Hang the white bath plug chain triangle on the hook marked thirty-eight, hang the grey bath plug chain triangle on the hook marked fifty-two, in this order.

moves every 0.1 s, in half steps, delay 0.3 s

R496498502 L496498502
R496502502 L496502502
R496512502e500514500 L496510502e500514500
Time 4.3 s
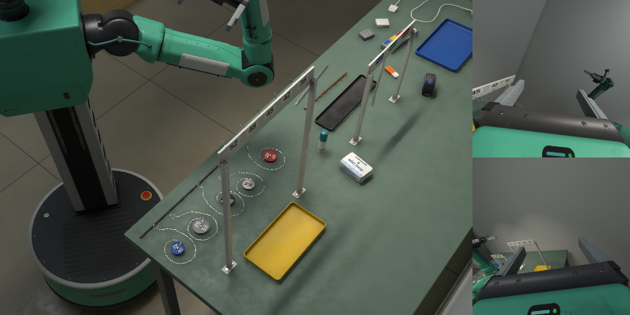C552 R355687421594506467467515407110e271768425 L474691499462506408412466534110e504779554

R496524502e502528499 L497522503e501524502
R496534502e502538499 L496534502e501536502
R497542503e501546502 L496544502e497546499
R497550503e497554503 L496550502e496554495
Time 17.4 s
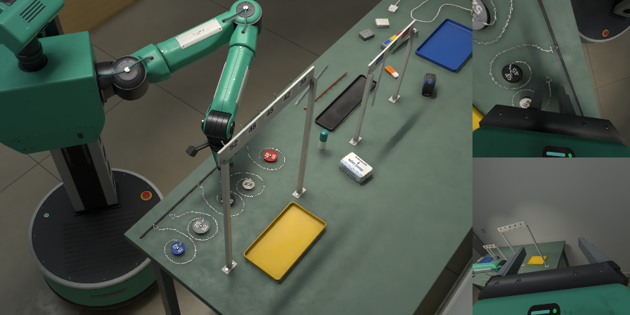C552 R355730421594506467467515407110e271811425 L479851511501600500471501596028e497772599

L497504499500494500497
L498510496500488500500
L499516494500482500500
L501522493500480500500
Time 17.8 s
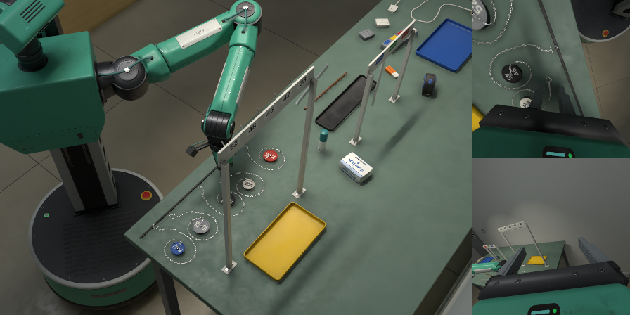C552 R355730421594506467467515407110e271811425 L479851511501600500471501596028e497772599

L500522496
L500518500500496500500
L498510501
hold
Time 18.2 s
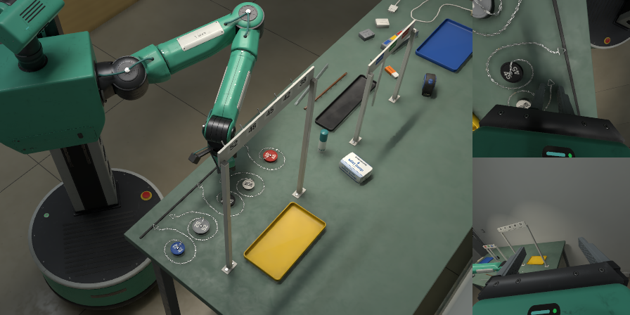C552 R355730421594506467467515407110e271811425 L479855509501600500459500591025e498773596

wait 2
L496500502
L494504502
L494506502
L496508502
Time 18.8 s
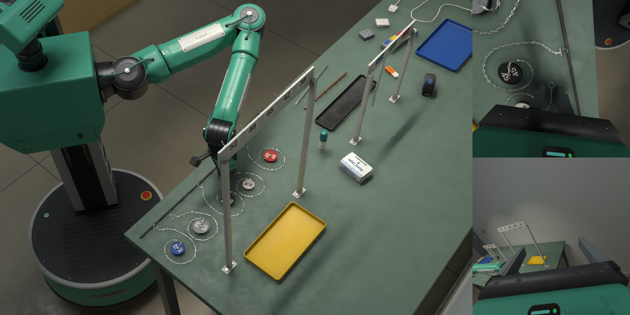C552 R355730421594506467467515407110e271811425 L479857509501600500459500591025e499773595

L498508501
L498506501
L498506501
L498498501
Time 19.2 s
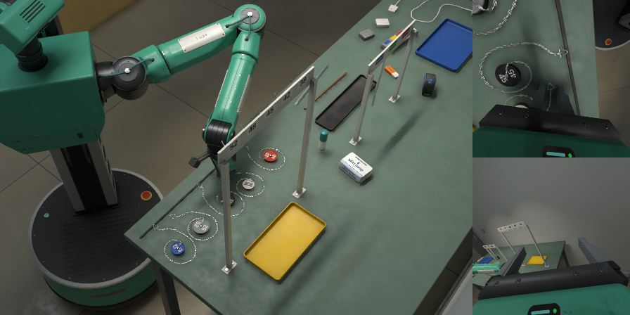C552 R355730421594506467467515407110e271811425 L479859509501600500459500591025e499773594

hold
hold
hold
hold
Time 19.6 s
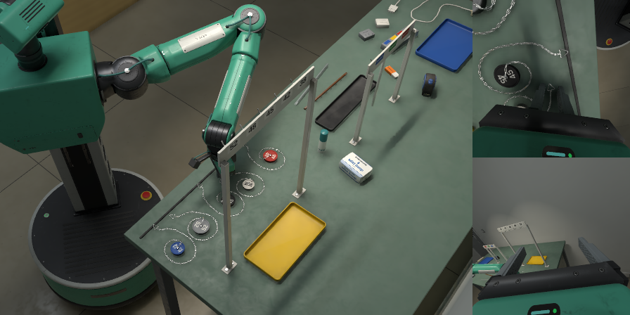C552 R355730421594506467467515407110e271811425 L479859509501600500459500591025e500773594

hold
L498502501
L496504502500500500497
L497506503
hold
L499506503502500499497
hold
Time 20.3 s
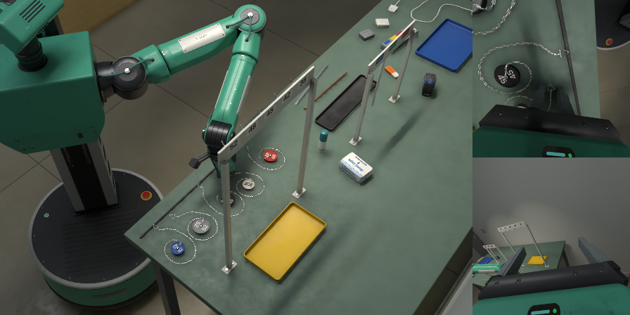C552 R355730421594506467467515407110e271811425 L479859509501600500459501591025e500773594

L499506503500500500497
hold
L497506503502500499497
hold
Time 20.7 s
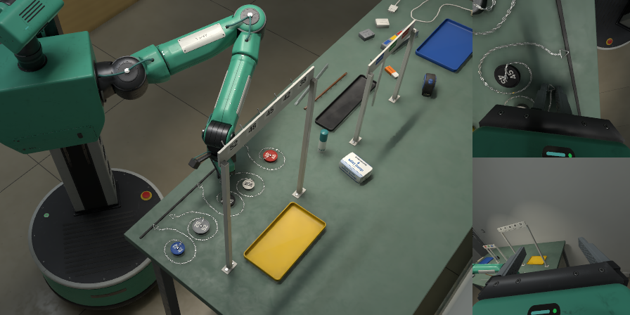C552 R355730421594506467467515407110e271811425 L479859509501600500459501591019e500773594

L498506501500500500497
hold
hold
L498506501500500500496
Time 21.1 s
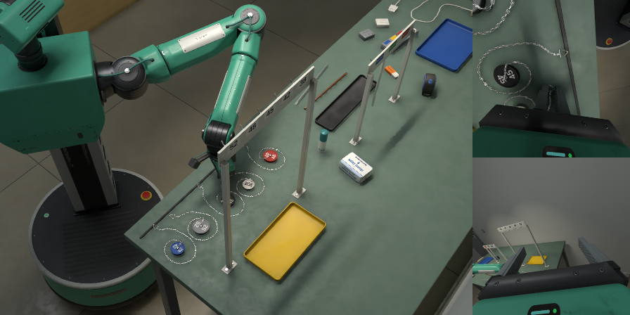C552 R355730421594506467467515407110e271811425 L478859509501600500459500591014e500773594

L498506501500500500508
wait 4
L498492501
L498474501
L501444502499494498500
L504418500499488498500
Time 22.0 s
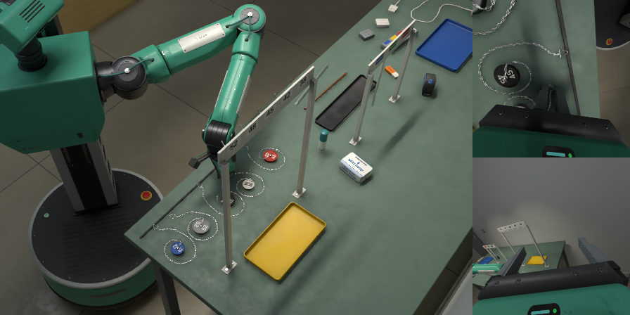C552 R355730421594506467467515407110e271811425 L478859509501600500459501591014e500773594

L511398500499480498500
L517384499497470497500e487508521
L521378498493462494500
L523376497490456491500
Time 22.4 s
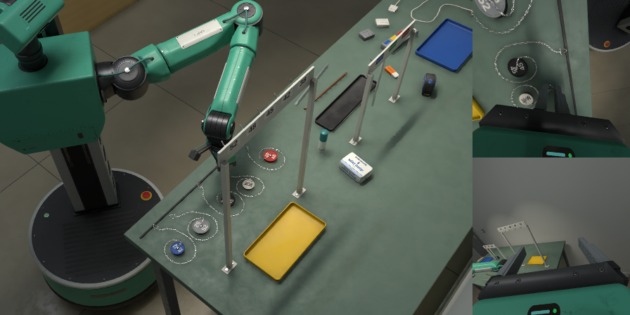C552 R355730421594506467467515407110e271811425 L479846509502600499453501588014e497772598

L523378499484452487500
L525380498478450483500
L528384499473450483500
L531384496471450482500e503510501
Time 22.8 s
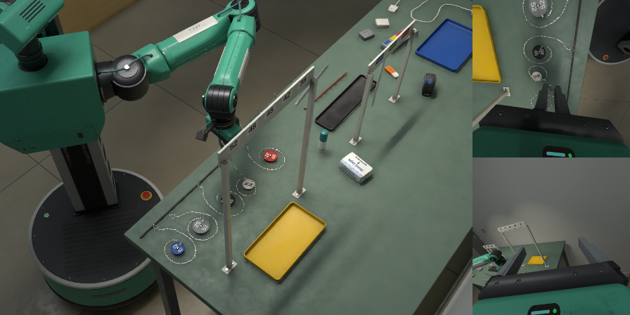C552 R355730421594506467467515407110e271811425 L484821508507600494430509571014e495773603

L531384496467452484500e503506497
L531384496465452484500e496484502
L527382497461452486500e485460511
L523382497460454487500e483456511
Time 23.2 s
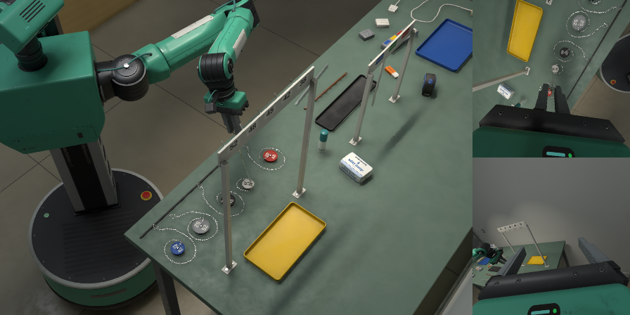C552 R355730421594506467467515407110e271811425 L490796508524595480413530538014e493773606

L518392497457456490500e488470507
L514408496456458495500
L512430497457462496500
L508450499460466497500
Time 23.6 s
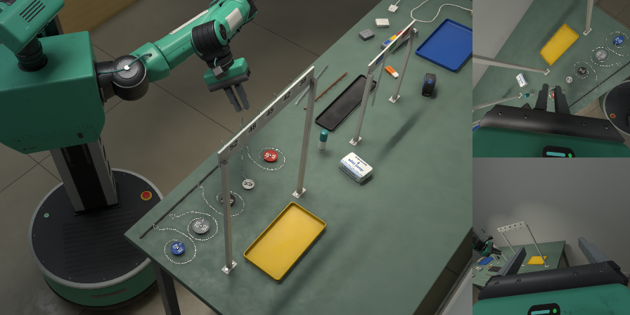C552 R355730421594506467467515407110e271811425 L496772507542584466410543497014e491767607

L504460500465472500500
L503462501472478501500
L502462499481482502500
L502458499486486502500
